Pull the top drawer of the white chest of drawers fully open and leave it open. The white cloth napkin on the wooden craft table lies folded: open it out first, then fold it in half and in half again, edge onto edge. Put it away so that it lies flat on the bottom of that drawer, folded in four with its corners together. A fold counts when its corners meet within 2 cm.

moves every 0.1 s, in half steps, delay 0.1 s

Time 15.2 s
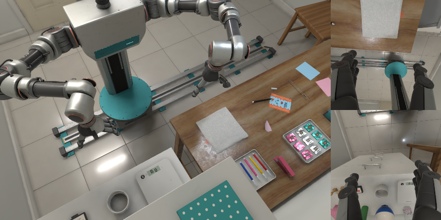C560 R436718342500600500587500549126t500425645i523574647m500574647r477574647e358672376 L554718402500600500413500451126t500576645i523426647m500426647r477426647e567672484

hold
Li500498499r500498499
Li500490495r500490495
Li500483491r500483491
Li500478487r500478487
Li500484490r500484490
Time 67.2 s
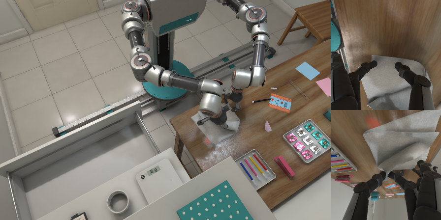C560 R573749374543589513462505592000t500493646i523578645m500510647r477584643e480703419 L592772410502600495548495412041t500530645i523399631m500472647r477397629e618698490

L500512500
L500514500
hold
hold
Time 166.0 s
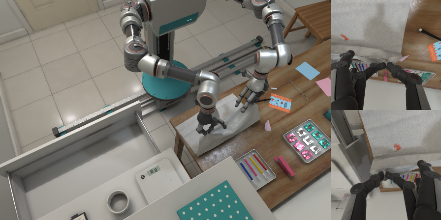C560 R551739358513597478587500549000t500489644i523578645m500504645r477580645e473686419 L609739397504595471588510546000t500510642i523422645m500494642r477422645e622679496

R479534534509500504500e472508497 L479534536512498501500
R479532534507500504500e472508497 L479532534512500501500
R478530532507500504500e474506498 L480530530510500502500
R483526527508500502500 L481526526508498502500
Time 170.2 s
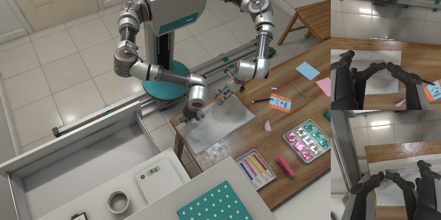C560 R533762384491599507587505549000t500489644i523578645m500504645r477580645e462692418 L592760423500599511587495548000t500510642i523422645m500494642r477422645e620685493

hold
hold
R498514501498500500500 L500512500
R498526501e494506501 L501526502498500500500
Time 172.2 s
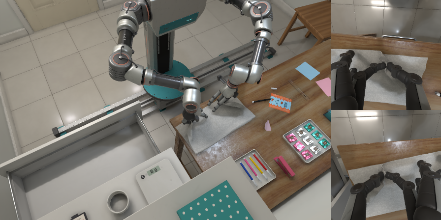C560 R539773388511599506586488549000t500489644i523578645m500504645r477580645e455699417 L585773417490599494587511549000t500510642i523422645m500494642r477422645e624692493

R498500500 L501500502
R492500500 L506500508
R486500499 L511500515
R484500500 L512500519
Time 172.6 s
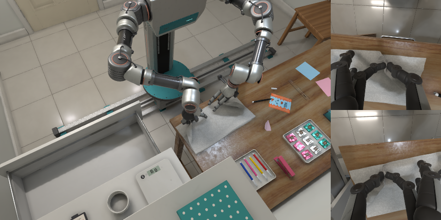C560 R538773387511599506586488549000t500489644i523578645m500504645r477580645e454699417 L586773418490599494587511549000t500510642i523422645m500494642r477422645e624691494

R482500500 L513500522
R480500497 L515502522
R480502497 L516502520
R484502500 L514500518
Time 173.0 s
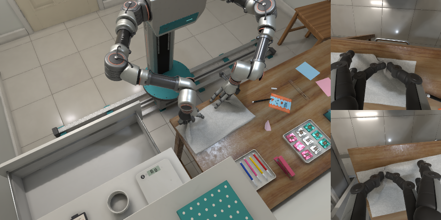C560 R534773387511599506586488549000t500489644i523578645m500504645r477580645e451699418 L589774423490599494586512549000t500510642i523422645m500494642r477422645e629690497

R488500499 L511500515
hold
hold
hold
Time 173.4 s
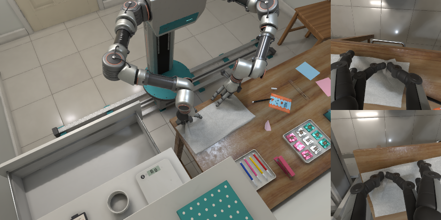C560 R532773387511599506586488549000t500489644i523578645m500504645r477580645e448699418 L590774426490599494587512549000t500510642i523422645m500494642r477422645e632689499

hold
hold
hold
L498500500
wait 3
R500504500t500530481i500502499m500460467r500502499 L500502500t500476486i500498499m500534476r500498499
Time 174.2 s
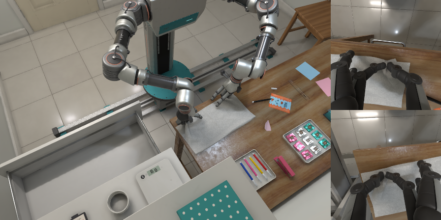C560 R532773387511599506586488549000t500489644i523578645m500504645r477580645e448699418 L590774426490599494587511549000t500510642i523422645m500494642r477422645e632689499

R500506500t500511493i500512494m500483488r500511494 Lt500494496i500489494m500513493r500488494
Rt500486500i500516491m500516500r500514492 L500502500t500516502i500484491m500485503r500482490
Rt500477501i500520486m500529502r500518487 Lt500525503i500481488m500473505r500486492
R496500499t500474501i500514489m500534502r500514489 L504500501t500527503i500483488m500468505r500488491
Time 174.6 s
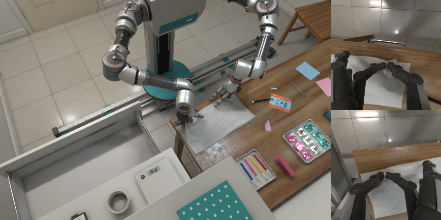C560 R532773387511599506586488549004t500486643i523590639m500507643r477590639e448700418 L590774426490599494587511549006t500514642i523411639m500491642r477409638e632689499

R495500497m500522502r500509493 L508500502t500524503m500480503r500493494
R495502495t500484501i500506495m500508501r500506495 L508502502t500520501m500493500r500492493
R496504493t500488501 L508504502t500516501
R494504492t500489501 L510504502t500513501m500501500
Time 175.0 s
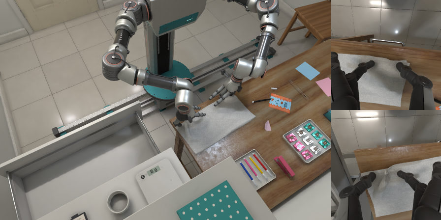C560 R531773386511599506586488549050t500467644i523602630m500534647r477602630e448699418 L591773426490599494587511549051t500535644i523398629m500466647r477400631e632689500

R493504494m500499500r500502498 L510504502
R493504494 L510504500t500507501
R494504492e500494500 L510504500t500504501
R494504492t500494501 L510504502t500502501
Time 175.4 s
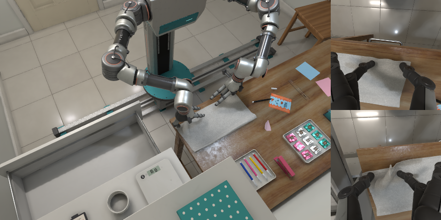C560 R530773385511599506586488549052t500463644i523603629m500533647r477600631e447699418 L593773426491599494587511549057t500542645i523397629m500467647r477398629e633688500

R493500494t500497500m500496499r500502498 L508502502t500500501
R495486495t500509499i500496504m500484496r500500499 L506488501t500499501
R499468496t500520496i500494505m500472491r500497502 L502472499t500498500
R505450489498500501500t500528493i500494505m500466487r500495504 L497456495t500495500
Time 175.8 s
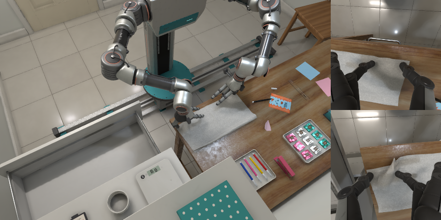C560 R529771384511599506586488549043t500464644i523602630m500525645r477599633e447698418 L594771427490599494587511549057t500541646i523397629m500467647r477398629e634688501

R510442478493500502500t500498501i500502498m500513503r500507494 L492448490499500498500t500494499
R520444462489500501500 L484448480499500494500
R525448450487502503500r500509492 L476452471500500490500
R525456450487502503500r500503497e544472498 L473456467499500487500t500498500
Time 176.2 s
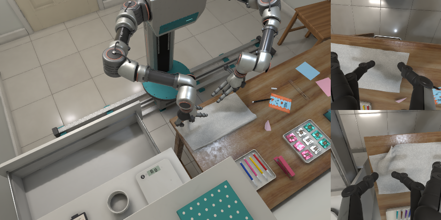C560 R532759378510600500587491549037t500471644i523601630m500526646r477601630e450694418 L592760423493600494587509549052t500536645i523397629m500467647r477398629e631682501

R524462454487500503500 L475462469499500489500
R520468460489500503500 L478468474498500491500
R519474466489500501500 L481474477498500491500
R515480471492500500500 L484478480498500493500
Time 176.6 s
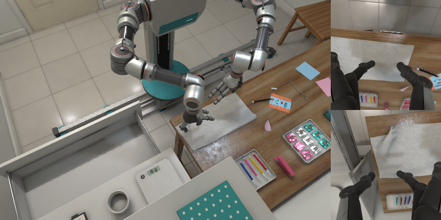C560 R537751368507599492587498549049t500466645i523602629m500533646r477602629e459689418 L587752417501600493587502549051t500535645i523397629m500467647r477398629e621678495

R512484478494500501500 L487482485499500496500
R507490489 L494490492
hold
hold
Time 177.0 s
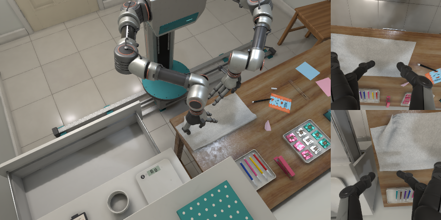C560 R539748364507599488587500549049t500466645i523602629m500533646r477602629e463688418 L585749414504600493587500549051t500535645i523397629m500467647r477398629e616677493

hold
Rt500490500m500511500
Rt500478500m500513500
Rt500489503
Rt500493503
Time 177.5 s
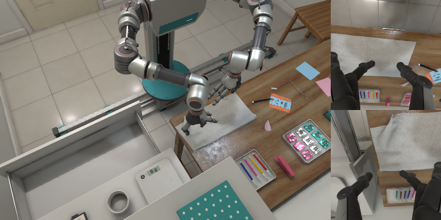C560 R539748364507599488587500549069t500455645i523602629m500542647r477602629e463688418 L585749414504600493587500549051t500535645i523397629m500467647r477398629e616677493

Rt500495503
Rt500493502
Rt500491501
Rt500490500
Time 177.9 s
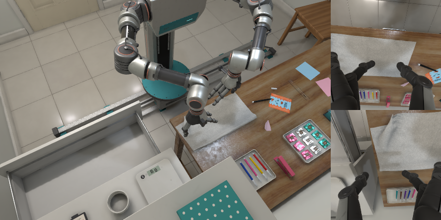C560 R539748364507599488587500549080t500447648i523602629m500545646r477602629e463688418 L585749414504600493587500549051t500535645i523397629m500467647r477398629e616677493

Rt500489499
Rt500489499
Rt500490498
Rt500490498
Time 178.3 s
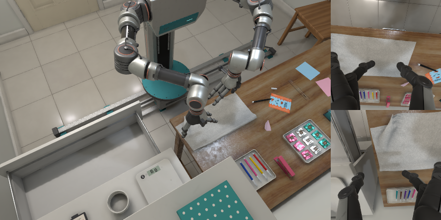C560 R539748364507599488587500549092t500436648i523602629m500545646r477602629e463688418 L585749414504600493587500549051t500535645i523397629m500467647r477398629e616677493

R500500500500502500500t500490497 L500502498
R498504500500508500500 L505504495498500500500
R498508500502516500500 L510508492
R498510500502524499500 L515512489496500501500
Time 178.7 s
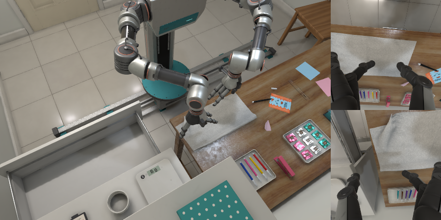C560 R539748364507599488589499545101t500426646i523602629m500545646r477602629e463688418 L585749414504600492587500549051t500535645i523397629m500467647r477398629e616677493

R498512500502528499500 L517514488495500503500
R498512501502532499500 L520514486495500503500
R498512501502534499500 L520516484494500501500
R496514501504534499500e504498501 L521518482494502501500
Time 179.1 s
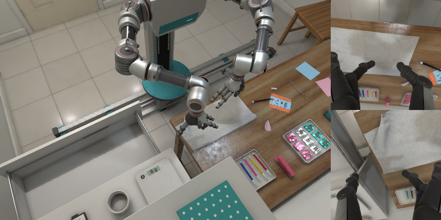C560 R538751364505599489597498524103t500425645i523602629m500545646r477602629e464689418 L589752411502599488587504549050t500535645i523397629m500467647r477398629e618679493

R496516501504534499500 L523518481493502502500
R498514501502534499500 L525520481493500504500
R498514501502534499500 L525522481493500502500
R498514500504534499500 L525520481493502502500
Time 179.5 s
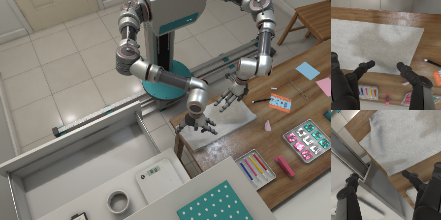C560 R538754365503599490600497498103t500425645i523602629m500545646r477602629e464690418 L595757407500599484588508548050t500535645i523397629m500467647r477398629e621683493

R496514501504534499500 L523518481493502502500
R498514501502534499500 L523518483493500502500
R496514501502534499500e502498500 L523518483493500502500
R496514501505534497500 L520516484493500502500
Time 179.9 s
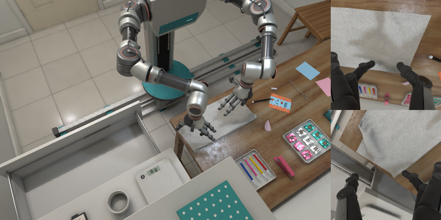C560 R537757365502600492596496472103t500425645i523602629m500545646r477602629e465691418 L600761403499598479588511547050t500535645i523397629m500467647r477398629e623688493

R498512501505534497500 L520514484493500502500
R498514501502534499500 L520514486
R498514501502534499500 L517516488496502501500
R496514501502534499500 L515514487496502501500
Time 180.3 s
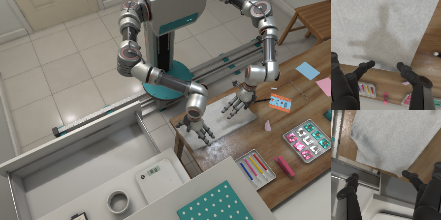C560 R536760365502600495585496448103t500425645i523602629m500545646r477602629e465692418 L604764399497597475588514546050t500535645i523397629m500467647r477398629e624692494

R496514499504532499500 L515512489496500501500
R496516499504528499500 L513510489496500501500
R498518501502526499500 L513510491496500501500
R496520501500522498500e499504498 L510510492496500501500
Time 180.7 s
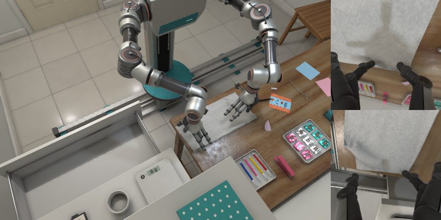C560 R535764365502600497571497429103t500425645i523602629m500545646r477602629e466694418 L607767397496596472588517545050t500535645i523397629m500467647r477398629e624695493

R494522501502518499500e498504500 L510508492
R494526501502512500500e498506501 L510508492498500501500
R494530501e498510500 L508506494
R498520501e496508501 L505504495
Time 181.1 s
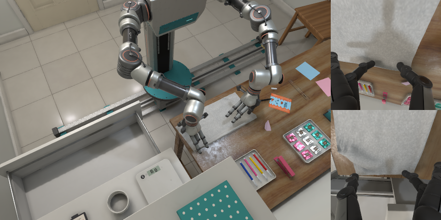C560 R534769365502600498562497421103t500425645i523602629m500545646r477602629e465695417 L610769395495595470588518544050t500535645i523397629m500467647r477398629e625698493

Re498506500
hold
hold
R498508500 L500508502
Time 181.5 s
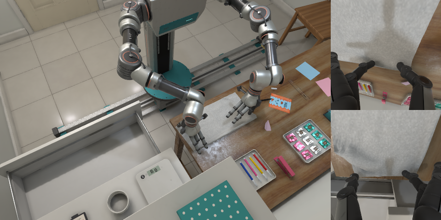C560 R534771366502600498562497422103t500425645i523602629m500545646r477602629e465696417 L610769395495595470588518544050t500535645i523397629m500467647r477398629e625698493

R499516498 L500516500
R499518498 L500518500
R499516498 L500516500
R499510498 L500510500
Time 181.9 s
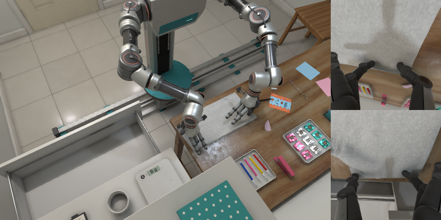C560 R534774365502600498562498422103t500425645i523602629m500545646r477602629e465698417 L610772395495595470588518544050t500535645i523397629m500467647r477398629e624700493

hold
L500506498500502502500
hold
hold
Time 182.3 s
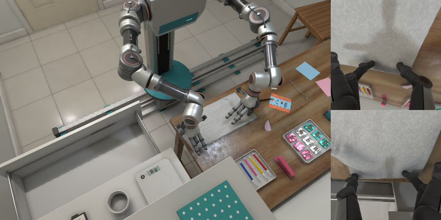C560 R533774365501600498562498422104t500424645i523602629m500546646r477602629e466699417 L610772395495595470588519544050t500534645i523397629m500467647r477398629e624700493

Rm500510500
Rm500511500 L499506498
Lt500501500
Rm500508500
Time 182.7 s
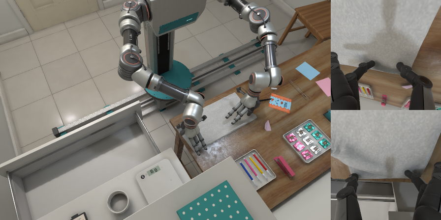C560 R533774365501600498562498422112t500424645i523602629m500554647r477602629e466699417 L610772395495595470588519544050t500534645i523397629m500467647r477398629e625700493

Rm500507501
Rm500506501
Rm500506500
Rm500507500 Lt500501501
Rm500507499
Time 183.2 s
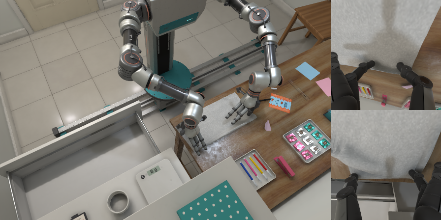C560 R533774365501600498562498422120t500424644i523602629m500562647r477602629e466699417 L610772395495595470588519544050t500535645i523397629m500467647r477398629e624700493

Rm500506499
hold
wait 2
Rm500490501
Rm500487502
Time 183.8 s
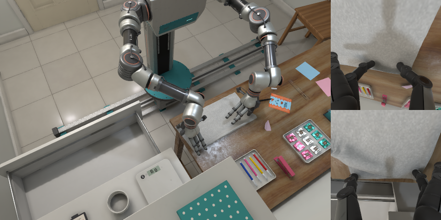C560 R533774365501600498562498422126t500424644i523602629m500570646r477602629e466699417 L610772395495595470588519544050t500535645i523397629m500467647r477398629e624700493

Rm500487502
Rm500489501
Rm500490500
Rm500491500
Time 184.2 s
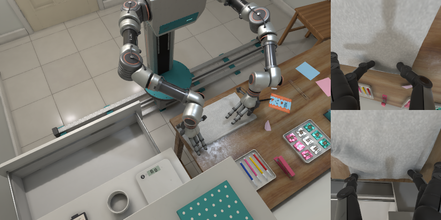C560 R533774365501600498562498422117t500423644i523602629m500558648r477602629e466699417 L610772395495595470588519544050t500535645i523397629m500467647r477398629e624700493

Rm500491499
Rm500493499
hold
hold
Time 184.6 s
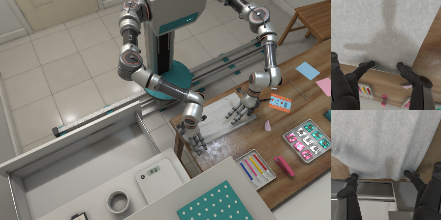C560 R533774365502600498562498422107t500424644i523602629m500549647r477602629e466699417 L610772395495595470588519544050t500535645i523397629m500467647r477398629e624700493

hold
hold
R500510498502500500500
R500512498505500503500
R500512500
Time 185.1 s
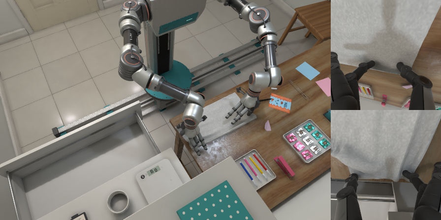C560 R534774365501600499562499421105t500424644i523602629m500547646r477602629e467699417 L610772395495595470588519544050t500535645i523397629m500467647r477398629e624700493

hold
hold
R498512500m500511501 Lt500501500
Rm500509501
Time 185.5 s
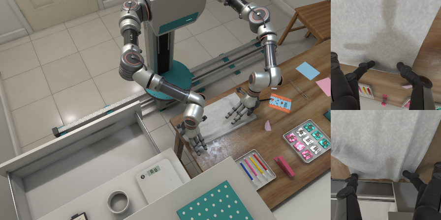C560 R534774365501600499562499421105t500424645i523602629m500547646r477602629e467699417 L610772395495595470588519544050t500535645i523397629m500467647r477398629e624701493

hold
Rm500508501
Rm500507501
Rm500507501
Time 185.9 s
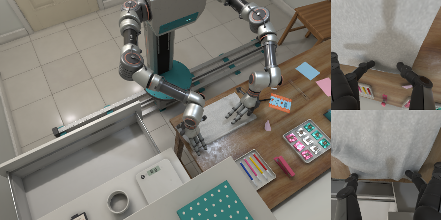C560 R533774365501600499562499422113t500424645i523602629m500554647r477602629e467699417 L610772395495595470588519544050t500535645i523397629m500467647r477398629e624701493

Rm500507500
Rm500507500
Rm500507500
Rm500506500
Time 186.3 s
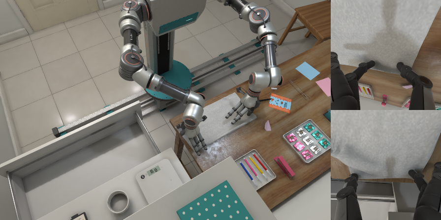C560 R533774365501600499562499422121t500424644i523602629m500562647r477602629e467699417 L610772395495595470588519544050t500535645i523397629m500467647r477398629e624701493

Rm500506500
Rm500506500
hold
hold
hold
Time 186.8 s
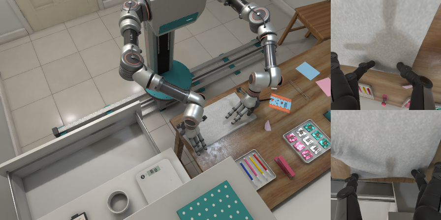C560 R533774365501600500562499422126t500424645i523602629m500569647r477602629e467699417 L610772395495595470588519544050t500535645i523397629m500467647r477398629e624701493

R501492502t500505500m500497499
R502472507501498502500t500510500m500492499
R503460513501490502500t500512500m500489499
R501460521502480500500t500511500m500488500
